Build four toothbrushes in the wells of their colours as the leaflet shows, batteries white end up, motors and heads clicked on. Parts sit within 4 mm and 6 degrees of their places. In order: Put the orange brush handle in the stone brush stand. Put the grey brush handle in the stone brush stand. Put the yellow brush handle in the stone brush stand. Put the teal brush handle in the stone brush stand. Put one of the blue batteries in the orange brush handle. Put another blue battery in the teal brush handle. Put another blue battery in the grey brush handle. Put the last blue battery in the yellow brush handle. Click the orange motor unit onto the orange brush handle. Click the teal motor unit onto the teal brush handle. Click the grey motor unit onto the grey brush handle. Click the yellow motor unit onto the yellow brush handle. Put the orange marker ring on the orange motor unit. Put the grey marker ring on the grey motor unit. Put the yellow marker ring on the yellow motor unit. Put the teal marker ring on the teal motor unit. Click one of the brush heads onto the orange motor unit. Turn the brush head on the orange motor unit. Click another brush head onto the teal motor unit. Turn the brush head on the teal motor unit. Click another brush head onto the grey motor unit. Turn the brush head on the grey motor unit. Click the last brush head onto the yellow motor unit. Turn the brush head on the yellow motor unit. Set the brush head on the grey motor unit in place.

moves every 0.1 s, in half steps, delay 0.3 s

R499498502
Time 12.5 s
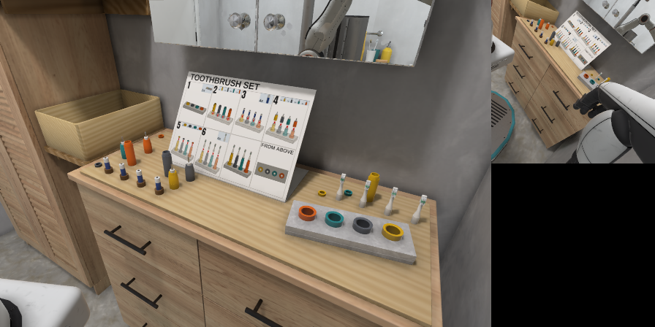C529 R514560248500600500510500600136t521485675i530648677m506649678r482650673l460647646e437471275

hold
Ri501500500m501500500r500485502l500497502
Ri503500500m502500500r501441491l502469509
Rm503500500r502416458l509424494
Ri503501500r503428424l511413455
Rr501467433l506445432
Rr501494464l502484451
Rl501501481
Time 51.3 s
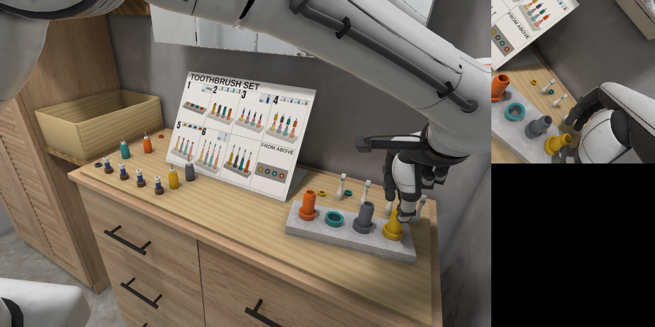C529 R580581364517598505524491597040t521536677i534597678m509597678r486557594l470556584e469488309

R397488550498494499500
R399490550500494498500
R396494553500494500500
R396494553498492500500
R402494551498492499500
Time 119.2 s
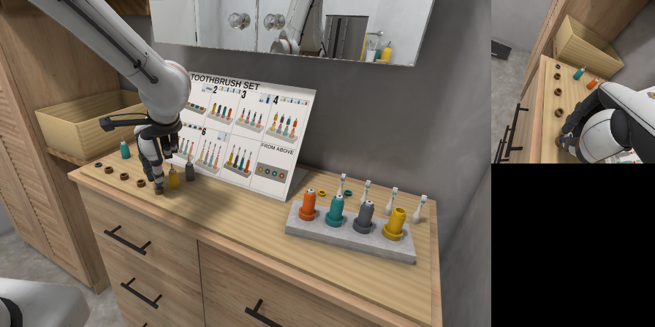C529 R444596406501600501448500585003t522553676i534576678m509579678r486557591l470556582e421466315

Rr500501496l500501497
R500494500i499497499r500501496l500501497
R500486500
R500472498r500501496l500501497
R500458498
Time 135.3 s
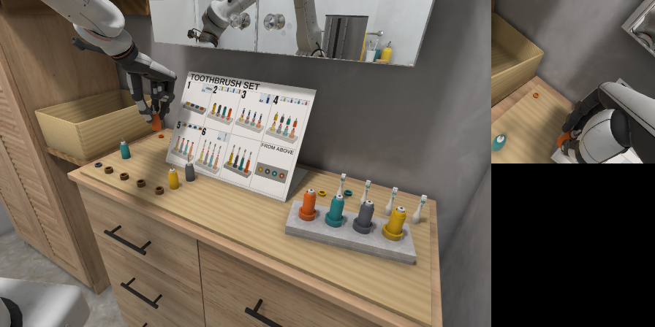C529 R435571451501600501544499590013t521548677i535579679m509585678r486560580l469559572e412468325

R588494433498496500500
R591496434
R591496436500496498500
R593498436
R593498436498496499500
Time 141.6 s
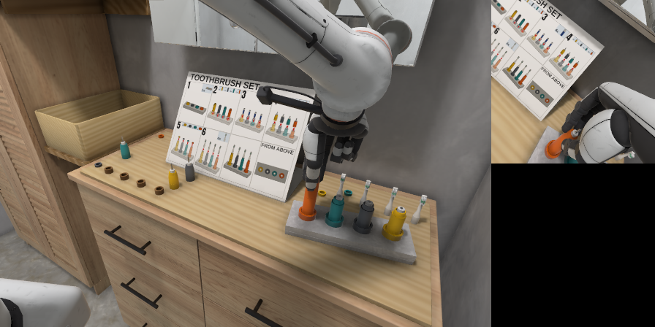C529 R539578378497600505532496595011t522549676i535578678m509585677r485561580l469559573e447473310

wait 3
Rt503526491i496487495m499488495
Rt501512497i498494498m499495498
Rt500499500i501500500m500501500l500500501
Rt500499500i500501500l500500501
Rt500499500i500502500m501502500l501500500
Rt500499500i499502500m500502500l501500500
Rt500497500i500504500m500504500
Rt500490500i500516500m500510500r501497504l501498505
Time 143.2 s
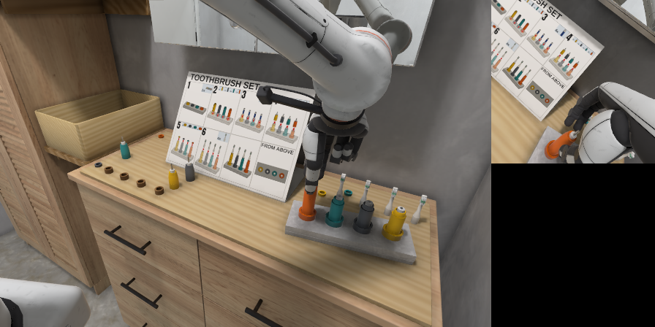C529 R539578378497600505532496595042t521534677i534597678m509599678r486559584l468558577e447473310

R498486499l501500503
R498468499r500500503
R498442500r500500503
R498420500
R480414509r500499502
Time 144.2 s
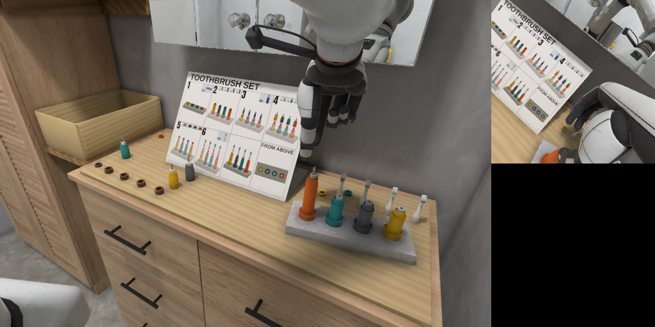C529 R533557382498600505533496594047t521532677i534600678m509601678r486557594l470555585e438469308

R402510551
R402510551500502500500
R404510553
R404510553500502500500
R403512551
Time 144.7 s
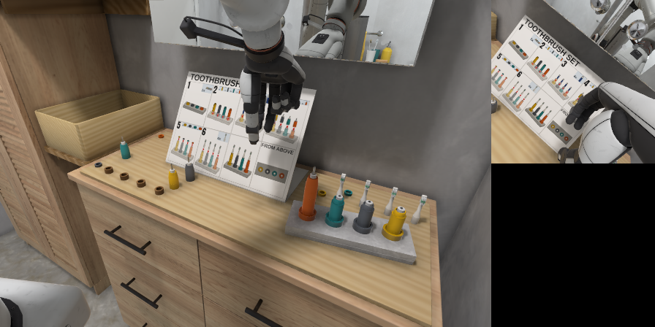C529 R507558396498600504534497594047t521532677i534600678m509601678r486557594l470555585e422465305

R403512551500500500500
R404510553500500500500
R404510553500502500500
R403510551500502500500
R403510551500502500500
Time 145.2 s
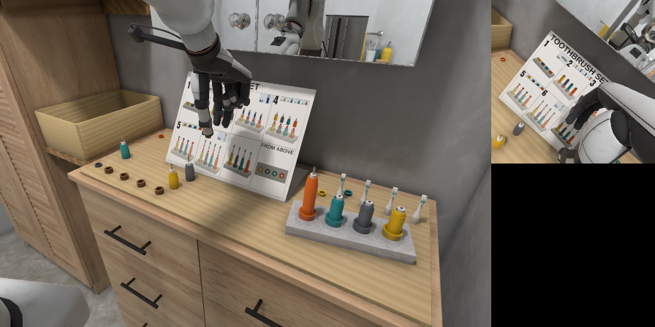C529 R481561411499600503535498593047t521532677i534600678m509601678r486557594l470555585e413463302

R402510553
R404512553500502502500
R404512553500502502500
R406510552500502500500
R403512551
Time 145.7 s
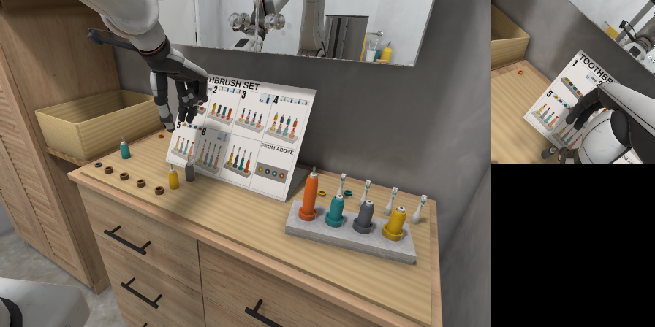C529 R455565426500600502537498593047t521532677i534600678m509601678r486557594l470555585e411463303

R403512551
R403512551500502502500
R405512550
R405518550500502500500
R409524549
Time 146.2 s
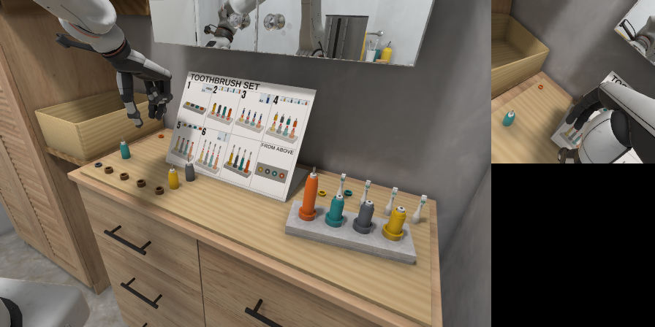C529 R430568441501600501538499592047t521532677i534600678m509601678r486557594l470555585e411464312

R418538543
R435552535502502501500
R460554520
R484542508
R498524499
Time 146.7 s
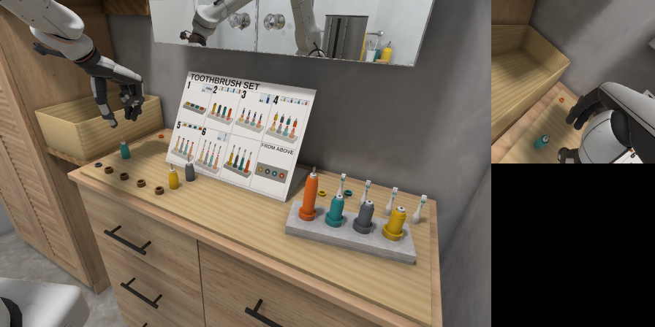C529 R406576454501600500540500592047t521532677i534600678m509601678r486557594l470555585e406468326

R501508498
hold
hold
hold
hold
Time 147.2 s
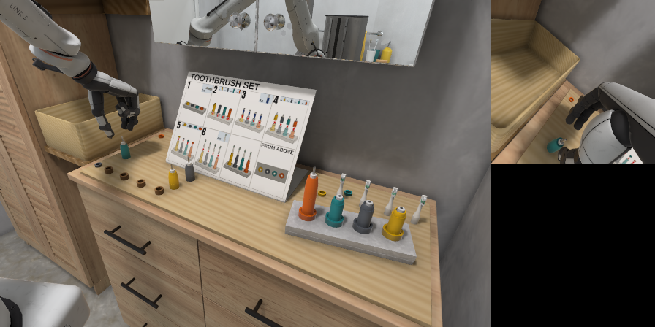C529 R402584456501600501540499591047t521532677i534600678m509601678r486557594l470555585e404471333

hold
R505498495
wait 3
R501508498500498500500t500505500i500494500m500495500
R501518498498498500500
R501528498t500505500i500493500m500495500
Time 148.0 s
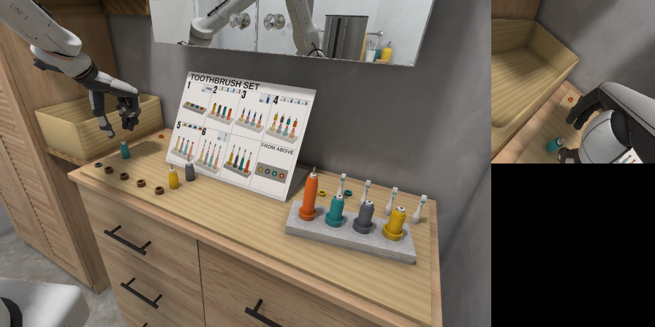C529 R402584456501600501540499591047t521532677i534600678m509601678r486557594l470555585e404471333

R502534500t500505500i500493500m500495500
R501538498t500504500i500493500m500495500
R501536498t500504500i500493500m500495500
R501536496t500505500i500493499m500495500
R501534498i500493499m500495500
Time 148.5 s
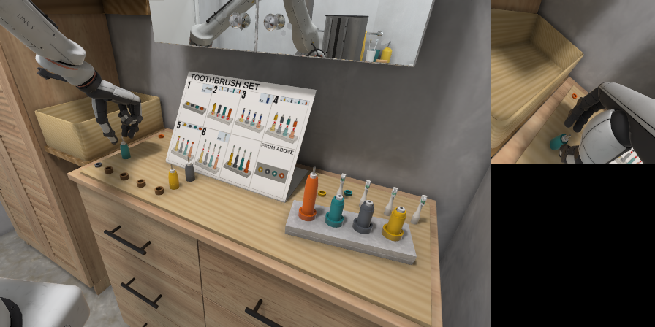C529 R402591456501600499540500592032t522539677i534591679m509593678r486557594l470555585e404473336

R500522498t500505500i500494500m500495500
Rt500505500i500495500m500495500
Rt499500500i500501500m500495500
Rt500502499i499498499m500499499
Rt500507498i499496499m499498499r500500499l500500499
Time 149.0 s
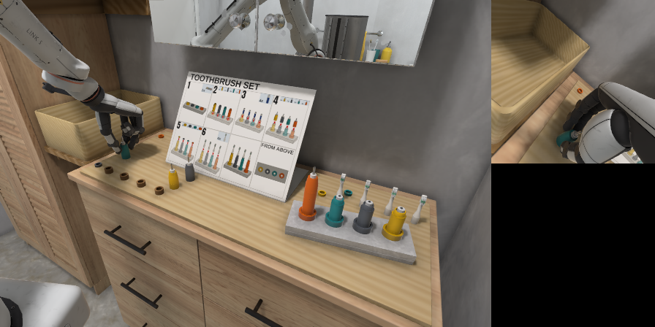C529 R402599456500600500540500592017t522545677i534582679m509585678r486557594l470555585e403475340

R501498498t501512497i499494498m499498498r500500496l501500496
Rt501511497
Ri499494498m500496498r500500496l501501496
R502494500t501509498r500500496l501501496
R502482500r500500496
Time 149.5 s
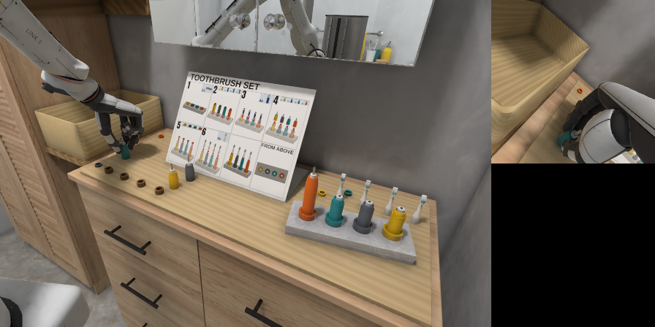C529 R402599456500600500540500592015t521547677i534581678m509585678r486557591l470555582e403475340

R501468498r500501496l500501497
R507448496r500501496l500501497
R516436492
R540424486r499501496l500501497
R565424478500498500500
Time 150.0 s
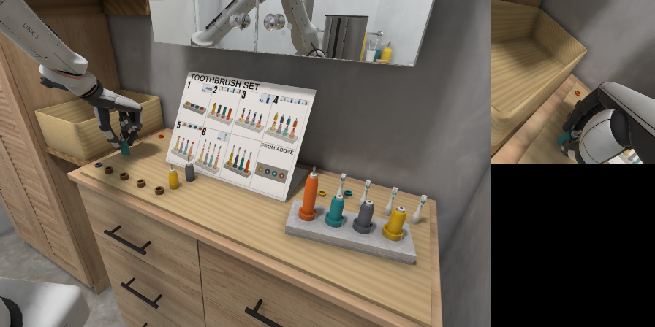C529 R402594456501600500540500592014t521547677i534581678m509585677r486557585l470557577e404474338

R585440470t502511497i498494498m500495498r499502498l500501498
R597458468t502512497i498493498r500502498l500501498
R604472464t502513496m500494498
R606480463r500502499
R608486461
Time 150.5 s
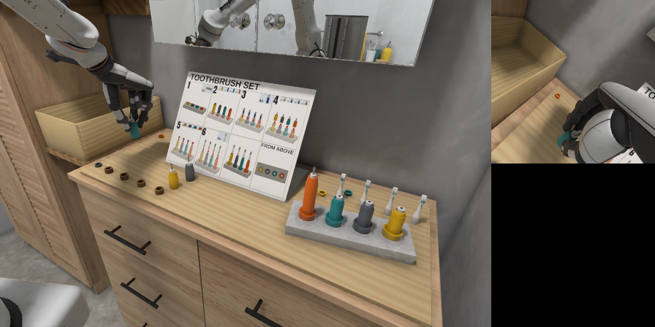C529 R421576450500600500539499592014t521547677i534581678m509584677r486559580l469559573e409468324

R606486461
R605486457498498499500
R606488455
R604488455
R602486456
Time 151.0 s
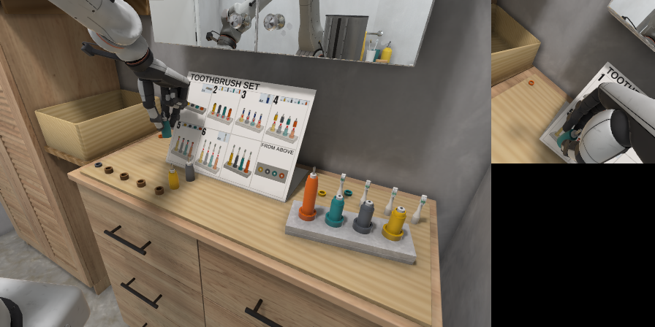C529 R446572441500600500539500592014t521547676i534581678m509584678r486561580l469559572e413466318

R602488454
R602488454
R604490453
R602490454
R601488452
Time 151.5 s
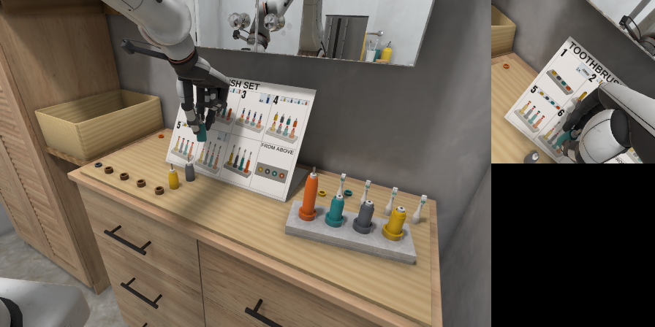C529 R474569428500600500538500592014t522547676i534581678m509584678r486561580l469559572e418465314

R601488450
R598490449500498500500
R598488449
R596488447500498498500
R593488444500498498500
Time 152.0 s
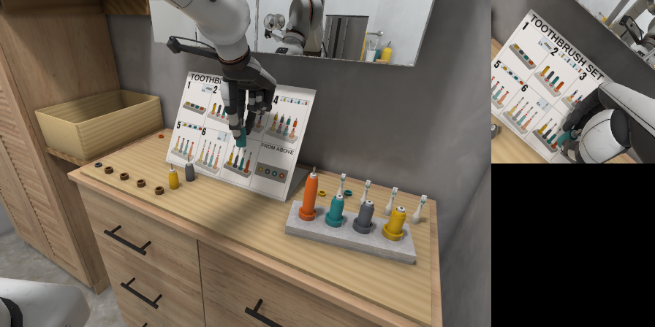C529 R505566414500600500537500593014t522547676i534581678m509584678r486561580l469559572e427467314

R594488439500496498500
R592488438
R588488433500498498500
R582488426500496498500
R574490418
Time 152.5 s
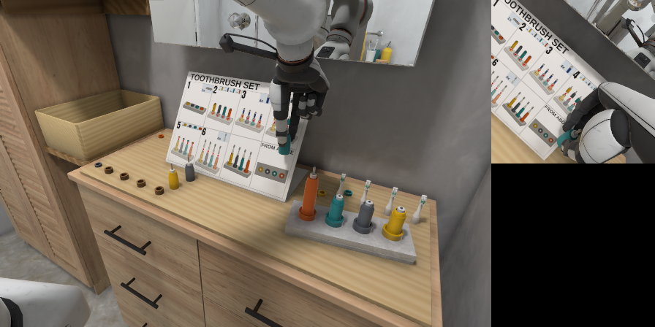C529 R528564400500600500535500594014t522547676i534581678m509584678r486561580l469559572e436470315

R567500413500498500500
R553522423500498500500
R541544440t501511497
R522548466
R507540486
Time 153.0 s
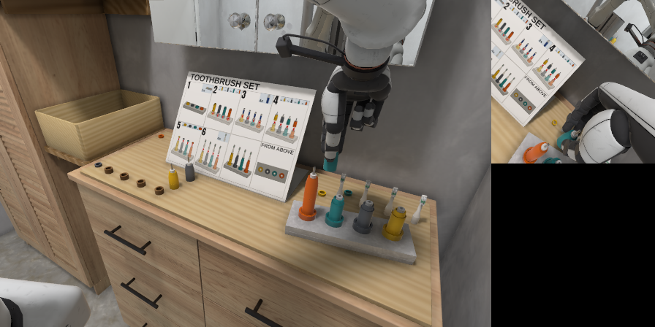C529 R549563379500600501532499595013t522548676i534580678m509585678r486561580l469559572e448474312

R497520497
Rt500509498
Rt500508498i499495498m500495498
R498498500t500508498
Ri499496499
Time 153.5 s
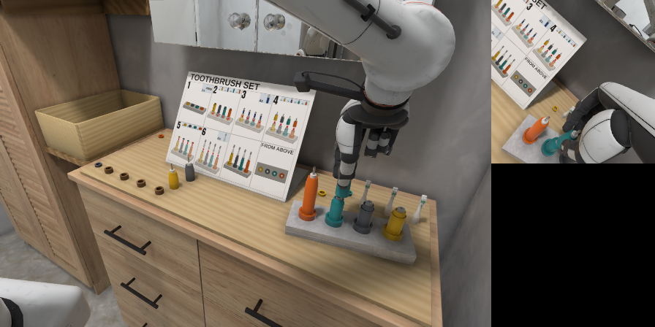C529 R553572372500600501532499595013t522548676i534580678m509584678r486561580l469559572e453477310

hold
R496498501
R494498501
hold
hold
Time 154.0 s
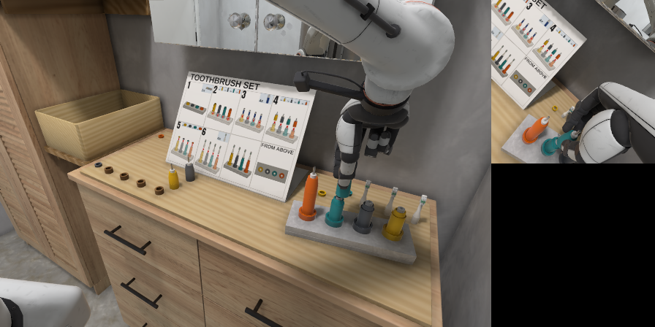C529 R553572372500600500532500595014t521547677i534579678m509584678r486561580l469559572e453477310

hold
R498498500500498502500
R499498502501498504500
R499500502503500505500
R498504500
R496508499
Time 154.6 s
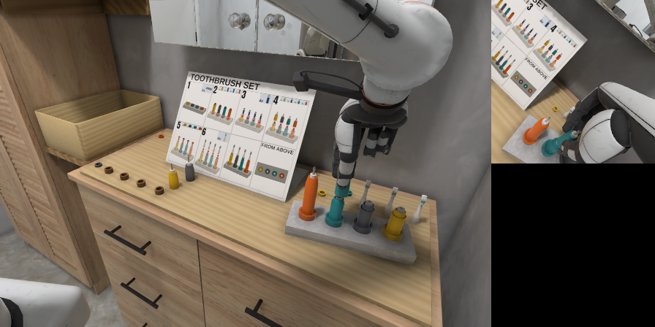C529 R553572373500600500531500595013t521547677i534579678m509584678r486561580l469559572e453477311

R496510499
R498508500
R500508500
R498508500500500500500
R498510499
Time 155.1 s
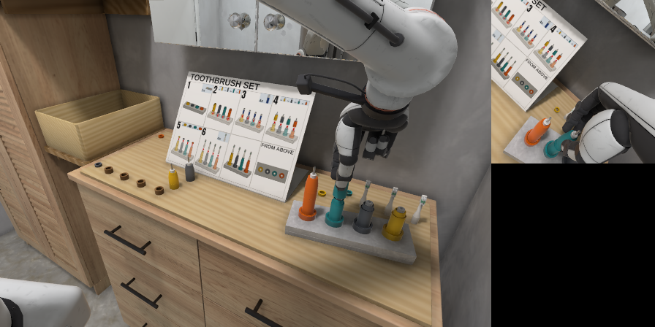C529 R552574373497600502531499595013t521547677i534579678m509584678r486561580l469559572e455478311

R498508499
R498508499
R498508499
hold
R498498499t500509498
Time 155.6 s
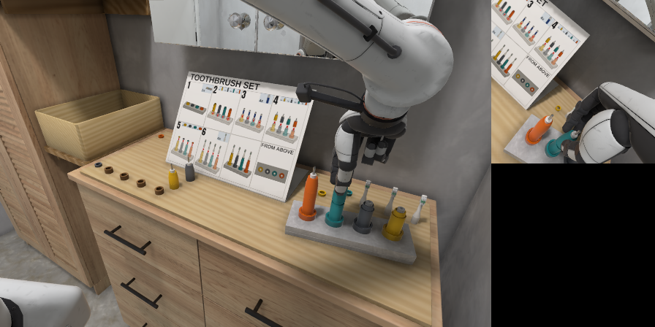C529 R553577373497600502531499595013t521547677i534579678m509584678r486561580l469559572e456478311

Rt500510497
hold
hold
hold
hold
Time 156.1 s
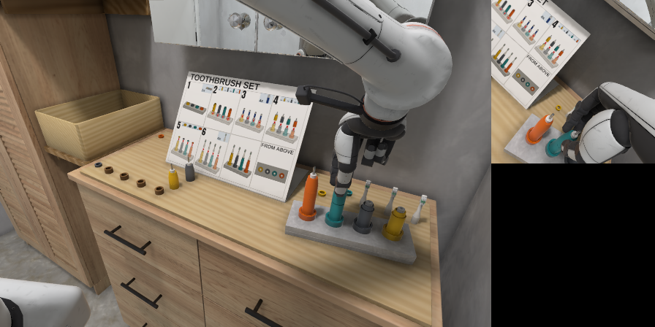C529 R553578373497600502531499595013t521547676i534579678m509584678r486561580l469559572e456478311

R498500500t501511497i499494498m499493497l500500501
R498504500t501518495i498492497m499490496
R498508499i498491496
R498512499t502522493i498490496m500489495l501500500
R498518499t502524492i498489496m500488495
R496522499t503527491i497488496m499487494
R496526499m499487494
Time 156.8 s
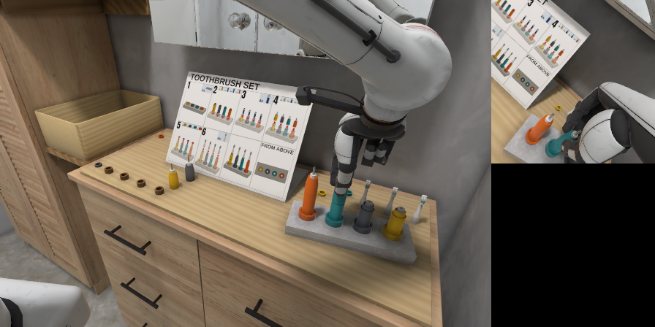C529 R553578373498600502531499595012t521548676i533578678m508584677r486561580l468559573e456478311

R496530499t503527490i497488495m499488495
R498534499
R498538499
R496542499
R496546499
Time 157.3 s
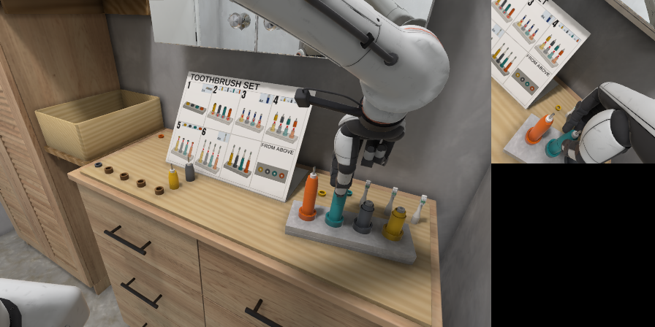C529 R553578373498600502531498595011t521548676i533578678m508584677r486561580l469559572e457479311

R500500502500500500500
hold
hold
hold
hold
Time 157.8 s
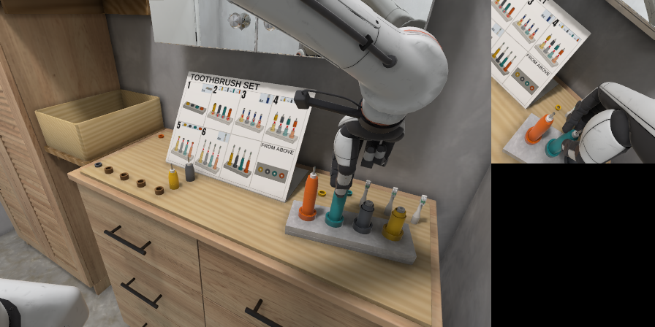C529 R553578373499600502532498595011t521548676i534578677m508584677r486561580l469559572e456478311

hold
R498498500
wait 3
Rt502520494i498491497m500490496
Rt501507498i499497499m500497499
Rt500499500i500501500m500501500
Rt500499500i500501500m500501500
Rt500498500i500502500m500502500
Rt500498500i500502500m500502500
Rt500494500i500508500m500506500r500499502l500499502
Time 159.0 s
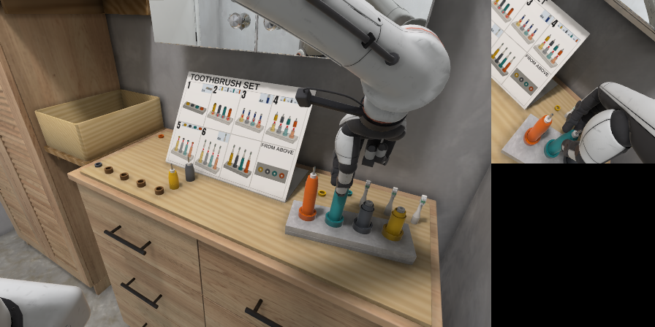C529 R553578374498600503532498595014t521547676i534580678m508586678r486561580l469559572e456479311

Rt500487500i500518500m500511500r500498506l500500504
Rt500487500i500518500m501512500r500498505l500498504
Rt500492501i500512500r500498509l501497508
Ri500504500l501498505
Rr500499507l500501504
R498496499r500500503l501500502
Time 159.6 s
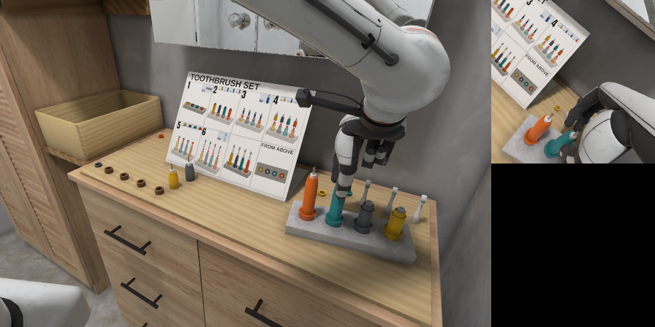C529 R553578374498600503532498595040t521535676i534596678m508597678r486559585l469558576e456479311

R498482499r500500502l501499503
R498464499r500500501
R500436498
R496416501l500500501
R474416513500494500500
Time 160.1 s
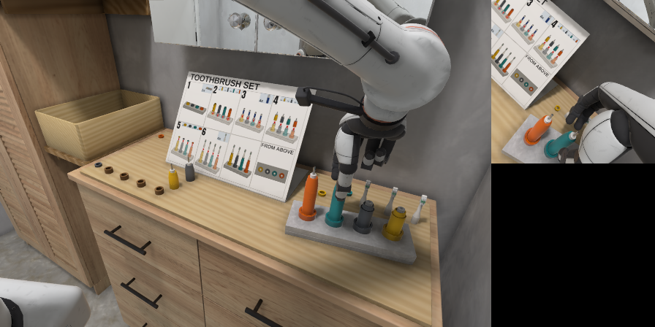C529 R553576374498600503532498595047t521532677i534600678m509600678r486557593l470556583e455478311

R451430525498488500500
R427460539498486500500
R411492547500484500500
R402512551500482500500
R402514551500480500500
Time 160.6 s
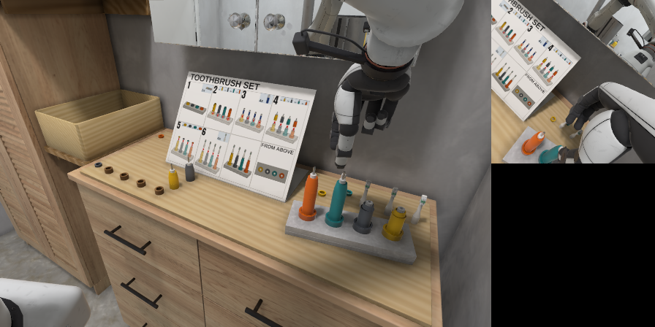C529 R547557377499600502527498596047t521532677i534600678m509600678r486557594l469556584e446473310

R405516548500480500500
R405518548500480500500
R403518549500478500500
R405516548500478500500
R405516550500478502500
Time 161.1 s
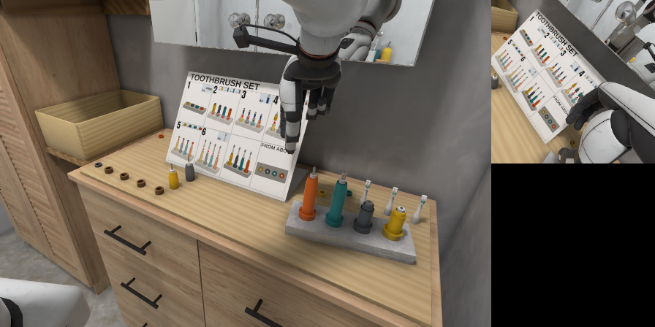C529 R524560390500600502512498599047t521532677i534600678m509600678r486557594l469556585e437469311

R407516548500480502500
R405518548502478500500
R407516548502478500500
R405516548500480502500
R405518550500482502500
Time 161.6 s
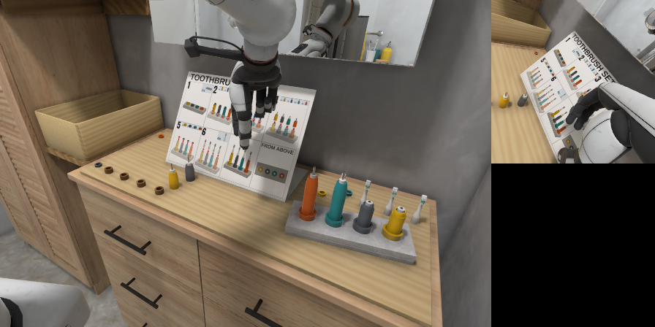C529 R499565404500600501491499600047t521532677i534600678m509600678r486557594l469556585e429467312

R409524547502482500500
R412532545502482500500
R429548536502486501500
R449560527500488502500
R474554513500492502500
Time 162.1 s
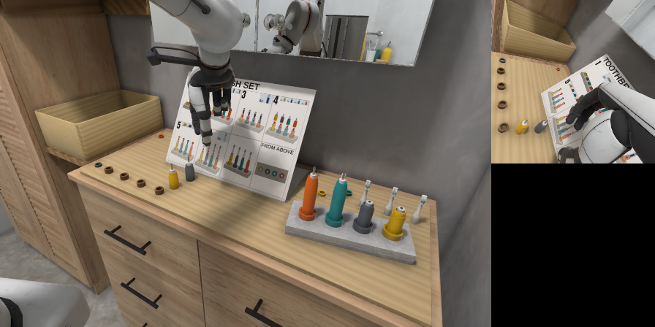C529 R474570418502600501473500596047t521532677i534600678m509600678r486557594l469556585e424467315

R490538502502496501500
R500518498
hold
hold
hold
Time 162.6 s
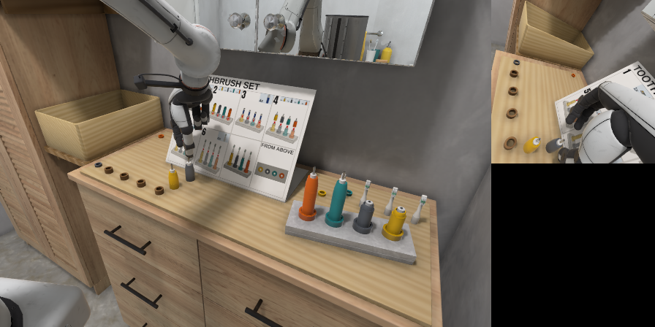C529 R462583424501600500463500593047t521532677i534600678m509600678r486557594l469556585e426468321

hold
hold
R501500498
hold
R501498498
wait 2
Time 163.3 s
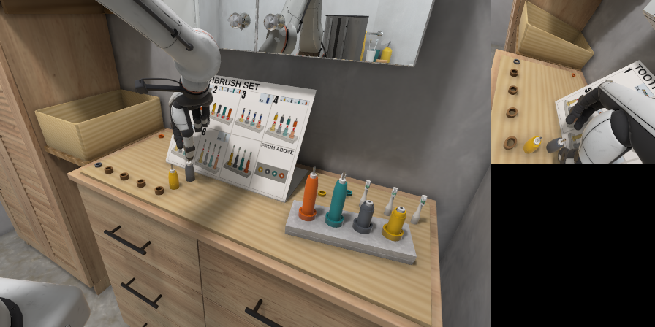C529 R462584424501600501463499593047t521532677i534600678m509600678r486557594l469556585e426469322

R500508498t500504500i500498500m500497500
R500520498498500500500t500506500i500495500m500495500
R500538498t500506500m500495500
R500550500t500505500i500495500m500495500
R500556498t500505500i500495500m500495500
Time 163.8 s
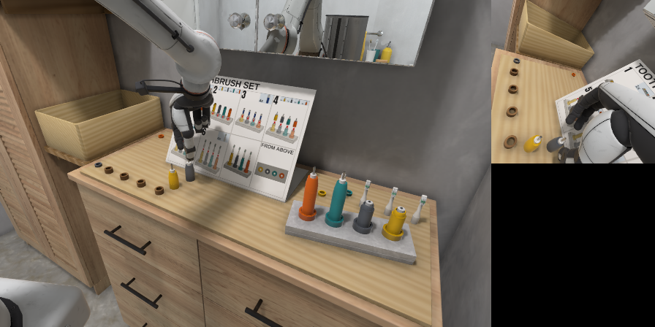C529 R462585424501600501463500593044t521534677i534599678m509599678r486557594l469556585e427469322

R500552498t500505500i500495500m500495500
R500530498t500505500i500495500m500495500
R500508498t500505500i500495500m500495500
Rt500505500i500495500m500495500
Rt500505500i500495500m500495500
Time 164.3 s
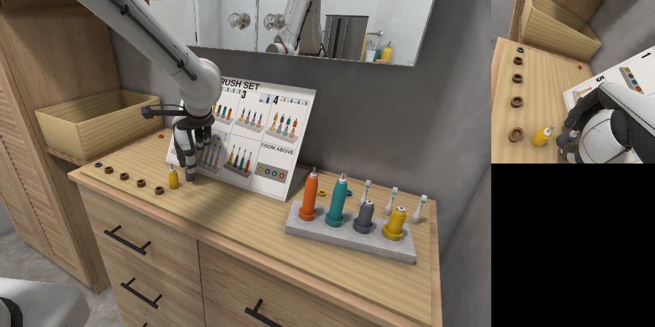C529 R462599424500600500463500593027t521543677i534591678m509591678r486557594l469556585e431472328

Rt500505500i500495500m500495500
Rt500500499i500495500m500500499
Rt500503499i499499500m500498499
Rt500508497i499498499m500496498r500500499l501500499
Rt501513497i499497498m500494498r500500496l501501496
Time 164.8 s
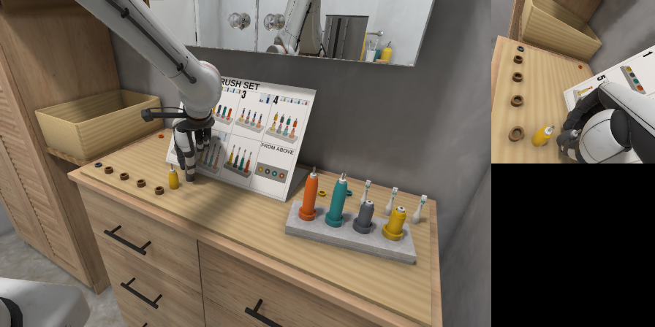C529 R462599424501600500463500593016t521547678i534584678m509585679r486557594l469556585e431472328

hold
R500496498r500500496l501501496
R500484498t501510497r500500496l501501497
R500468498r500500496l501501497
R503450497500502500500r500501496l500501497
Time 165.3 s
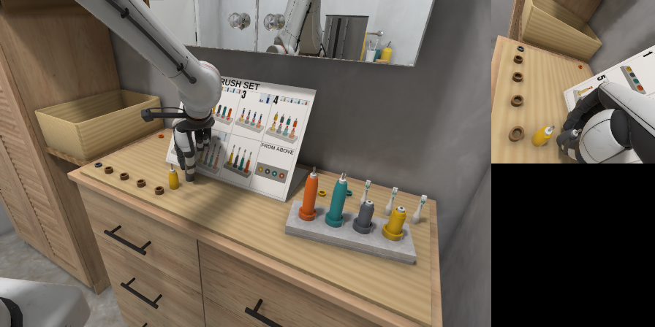C529 R462599424501600500463500593015t522549677i534584678m509585678r486557590l470557581e431472328

R509436496500504500500r500501496l500500497
R528420489500506500500i499495499r499501496l500501497
R549418480500508500500t500511497m499493498r499501496l500501497
R571436472500510500500t500513496i499494498m499493497l500501497
R588458466498512500500r500502498l500501498
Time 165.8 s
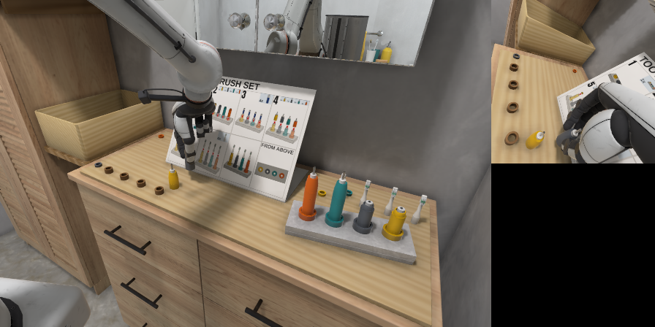C529 R465585423501600501466500594015t522549677i534584678m509585678r486558583l470558575e427469322

R598476463498512500500m500493497r500502498
R600486463498512500500
R602490462498514500500r499502499
R604490462500514498500
R600490463500514498500
